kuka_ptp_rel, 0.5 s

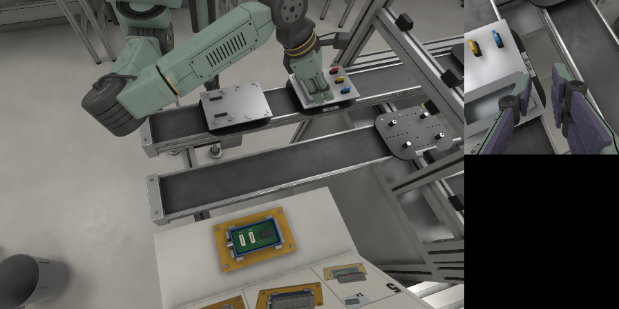R joints -2 106 -61 113 -85 78 35, 417 486 109, 4 60 -80, 100 -6 0, 22. Torso joints 618. Base. Camera 834 279 568, -43 -1 -90, -9 100 4

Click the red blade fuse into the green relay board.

PTP_REL {A1 -11.82, A2 0.01, A3 -1.26, A4 -4.00, A5 5.04, A6 -1.38, A7 -11.17}
